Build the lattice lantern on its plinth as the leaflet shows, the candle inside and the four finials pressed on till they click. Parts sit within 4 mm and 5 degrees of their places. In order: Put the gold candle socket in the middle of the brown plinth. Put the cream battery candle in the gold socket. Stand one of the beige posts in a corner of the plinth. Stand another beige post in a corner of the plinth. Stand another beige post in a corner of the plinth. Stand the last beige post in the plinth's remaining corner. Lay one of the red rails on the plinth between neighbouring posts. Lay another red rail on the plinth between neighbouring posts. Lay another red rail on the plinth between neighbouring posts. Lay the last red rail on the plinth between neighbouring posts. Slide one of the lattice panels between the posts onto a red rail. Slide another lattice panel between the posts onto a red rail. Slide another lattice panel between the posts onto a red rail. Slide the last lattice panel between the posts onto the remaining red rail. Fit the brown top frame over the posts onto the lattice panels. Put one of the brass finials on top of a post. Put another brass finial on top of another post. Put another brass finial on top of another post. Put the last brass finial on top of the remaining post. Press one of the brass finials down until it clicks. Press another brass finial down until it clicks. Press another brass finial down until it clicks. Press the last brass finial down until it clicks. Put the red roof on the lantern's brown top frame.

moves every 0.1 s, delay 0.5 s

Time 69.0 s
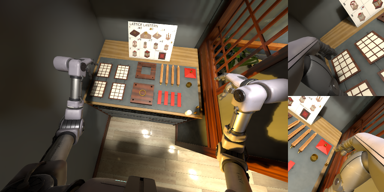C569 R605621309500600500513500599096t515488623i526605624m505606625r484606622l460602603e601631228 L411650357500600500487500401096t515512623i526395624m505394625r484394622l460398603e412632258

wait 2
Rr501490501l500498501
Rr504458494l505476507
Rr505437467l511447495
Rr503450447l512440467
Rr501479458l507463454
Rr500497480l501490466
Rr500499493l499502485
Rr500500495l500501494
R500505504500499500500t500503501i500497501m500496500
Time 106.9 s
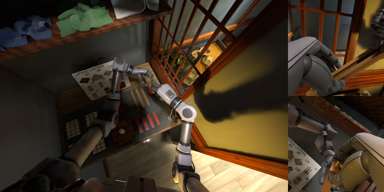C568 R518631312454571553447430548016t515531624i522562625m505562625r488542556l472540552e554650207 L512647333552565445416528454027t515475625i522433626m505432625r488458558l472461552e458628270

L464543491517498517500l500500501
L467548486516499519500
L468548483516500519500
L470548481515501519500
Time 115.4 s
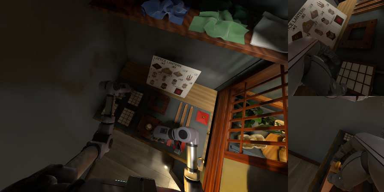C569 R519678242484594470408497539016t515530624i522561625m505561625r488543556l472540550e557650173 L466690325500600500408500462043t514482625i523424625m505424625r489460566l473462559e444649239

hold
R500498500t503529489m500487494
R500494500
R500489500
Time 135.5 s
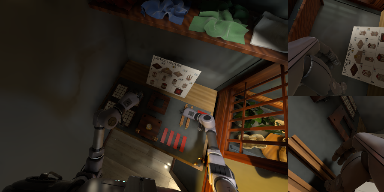C569 R591724293513594532408500540043t515518625i523576625m505575625r489540566l473538559e589645203 L486645305507570571415541468038t515480624i523427625m505427626r489460566l473462559e435652199

R501506502t500502500i500498500m500498500 Lt500502500i500498500m500498500
R503512504t500506500i500495500m500495500
R502514506m500495500 L500500499i500498500
R502514505t500505500i500495500m500495500 L500499499
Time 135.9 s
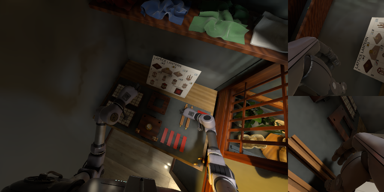C569 R591724293513594532408500540043t515518625i523576625m505575625r489540566l473538559e589645203 L484640315506564576426554460038t515479624i523427625m505427626r489460566l473462559e436653202

R501510503t500505500i500495500m500495500
R500504501i500495500m500495500
Rt500505500i500495500m500495500
R500501500t500505500i500495500m500495500
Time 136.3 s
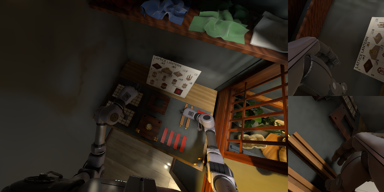C569 R592726294513594532408500539039t515520625i523573625m505573625r489540566l473538559e588645206 L484640315506564576426554460040t515481624i523426625m505425626r489460566l473462559e436653202

Rt500505500i500495500m500495500
R500500500t500500499i499495500m500497500
Rt500507498i500497499m500497499
Rt502519494i499493497m500492496r500500498l500500499
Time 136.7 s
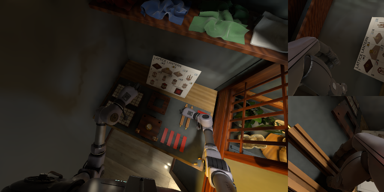C569 R592731296513594532408500540026t515526625i522567625m505567625r489540566l473538559e587645210 L484640315506564577426554460041t515481624i523425625m505425626r489460566l473462559e436653202

R501496500t503530489i499488495m500488494r500500497l500500497
R500491501t504531487i499486494m500486493
R495482503499501502500t503530488i499485494r500500497l500500498
R487474507498501506500r500500497l500500498
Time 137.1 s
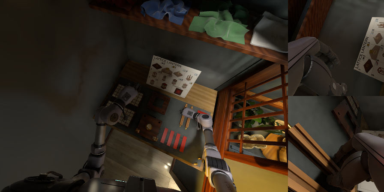C569 R592731296513594532408500540019t515528625i522563626m505563626r489540566l473538559e587645211 L484640315506564576426554460041t515481624i523425625m505425626r489460566l473462559e436653202

R474470514497502511500t503529488l500500498
R462470520495504516500i499485495r500500497l500500498
R453472525493504518500
R450472527493503519500t504529488m500485493r500501497l500501498
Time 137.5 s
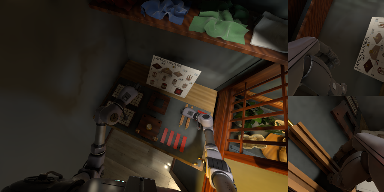C569 R593729296514594532408500540015t515532624i522562625m505562625r489540563l473538556e587645209 L484640315506564576426554460041t515481624i523425625m505425626r489460566l473462559e436653202

R448471527492503519500
R447471526491503517500
R448472525491502515500r500501498l500501499
R448471524492501514500
